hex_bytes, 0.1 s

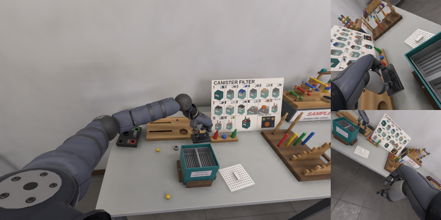R 492 338 -7, 0 100 0, 3 0 100, 5, tips 15 32 125, 15 61 126, 7 44 74, -10 40 66, -21 39 60. L 177 534 475, 0 100 1, -99 0 -13, 14, tips 15 -26 124, 15 -66 125, 7 -44 66, -10 -40 59, -21 -39 53. Base. Head 33 39. Camera 630, 0 62 78, 100 0 0

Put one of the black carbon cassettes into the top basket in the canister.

800800800800800800F258008008008008008008008008008008008008008008007F97FE781800800800FEC8008008008008008008018007EE8008008007FC7FC7F2800800800800800
